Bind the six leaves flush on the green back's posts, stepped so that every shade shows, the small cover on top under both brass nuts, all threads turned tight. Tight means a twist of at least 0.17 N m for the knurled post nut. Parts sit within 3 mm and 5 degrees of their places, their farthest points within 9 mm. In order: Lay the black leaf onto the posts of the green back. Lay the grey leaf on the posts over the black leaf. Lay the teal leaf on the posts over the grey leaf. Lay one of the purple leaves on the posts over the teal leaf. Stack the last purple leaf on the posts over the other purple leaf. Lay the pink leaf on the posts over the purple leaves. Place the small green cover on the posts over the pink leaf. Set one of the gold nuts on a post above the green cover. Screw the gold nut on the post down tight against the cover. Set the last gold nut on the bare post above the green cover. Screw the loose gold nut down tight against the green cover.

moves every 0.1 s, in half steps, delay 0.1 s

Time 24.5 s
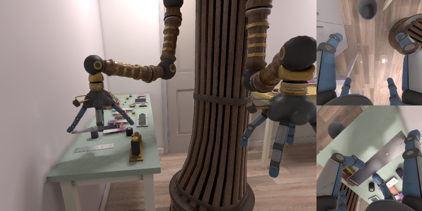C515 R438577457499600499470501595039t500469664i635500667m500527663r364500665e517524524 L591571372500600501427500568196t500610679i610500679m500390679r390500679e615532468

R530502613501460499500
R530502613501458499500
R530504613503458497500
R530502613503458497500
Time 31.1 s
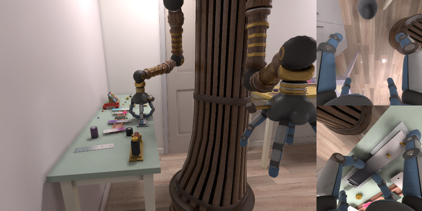C515 R473604558500600499400500495039t500468664i636500666m500527663r362500664e544513633 L591571372500600500427500568196t500610679i610500679m500390679r390500679e615532468

Rt500497500i500500501m500504500
Rt500497501i501500500m500507500r499500499
Ri505500496r496500497
Rt500500499i507500494r495500496
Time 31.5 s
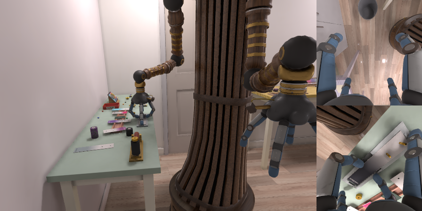C515 R473604558500600499400500495047t500465664i637500666m500532663r361500663e544513633 L591571372500600500427500568196t500610679i610500679m500390679r390500679e615532468

Rt500501499i507500494r495500496
Ri505500496r497500497
hold
Ri503500497
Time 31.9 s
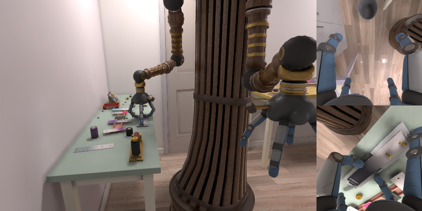C515 R473604558500600499400500495049t500466664i644500660m500534663r356500660e544513633 L591571372500600500427500568196t500610679i610500679m500390679r390500679e615532468

Rr496500496
hold
hold
R500490492
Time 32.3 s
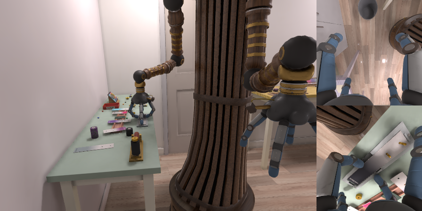C515 R473604558500600499400500495049t500466664i646500658m500534663r357500660e544513633 L591571372500600500427500568196t500610679i610500679m500390679r390500679e615532468

R500476480
R499458462
R496444445
R493442431500498500500
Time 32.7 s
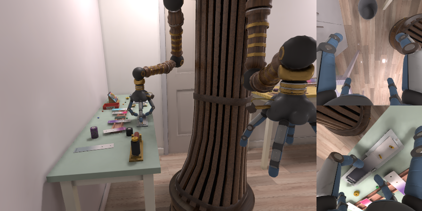C515 R473596550500600499400500495049t500466664i646500658m500534663r357500660e542516628 L591571372500600500427500568196t500610679i610500679m500390679r390500679e615532468

R491450422501496499500
R486470418501486499500e452536437
R485486416500474500500
R481494418500460500500
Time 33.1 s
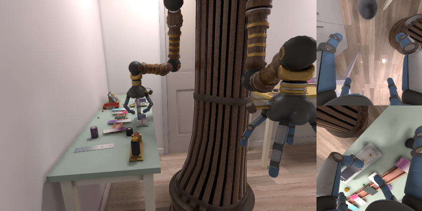C515 R470588532500600500401500483049t500466664i646500658m500534663r357500660e532524615 L591571372500600500427500568196t500610679i610500679m500390679r390500679e615532468

R478498418500450500500
R471500416499444501500
R465500416500442503500
R459498416500442503500
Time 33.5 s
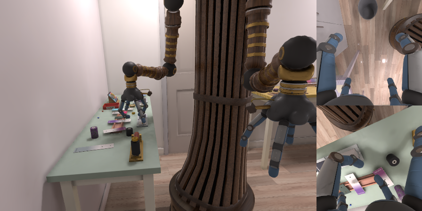C515 R463588513501600500417501444049t500466664i646500658m500534663r357500660e523530597 L591571372500600500427500568196t500610679i610500679m500390679r390500679e615532468

R454498416499444501500
R452498421499448501500
R454498428500450503500
R457498433500454503500
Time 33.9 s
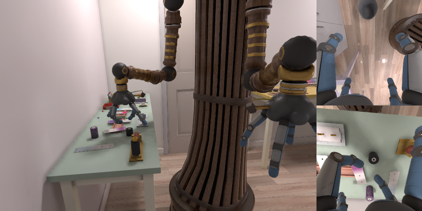C515 R453588495502600500447501415049t500466664i646500658m500534663r357500660e523534569 L591571372500600500427500568196t500610679i610500679m500390679r390500679e615532468

R458498440500460503500
R455498443499462504500
R447498440499460504500
R437498430501454504500
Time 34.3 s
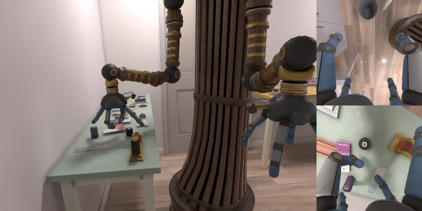C515 R443589481502600499477500403049t500466664i646500658m500534663r357500660e525531542 L591571372500600500427500568196t500610679i610500679m500390679r390500679e615532468

R433500426501452504500
R434504430499454504500e460460405
R445514447499462504500e462466430
R462526467499474504500e468480464
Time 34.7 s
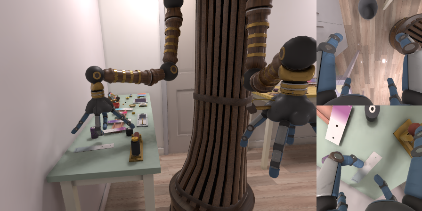C515 R430590465502600500512500401049t500466664i646500658m500534663r357500660e517522520 L591572372500600500427500568196t500610679i610500679m500390679r390500679e615532468

R477538486499486504500e475492491
R490548499
R496550504
R499546507
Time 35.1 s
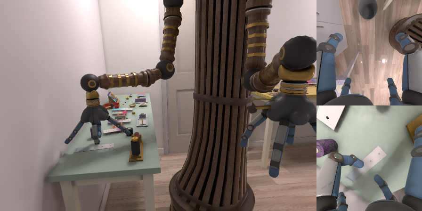C515 R427600462501600500519500402049t500466664i646500658m500534663r357500660e514521519 L591571372500600500427500568196t500610679i610500679m500390679r390500679e615532468

R500536506
R500522503
R500510503
hold
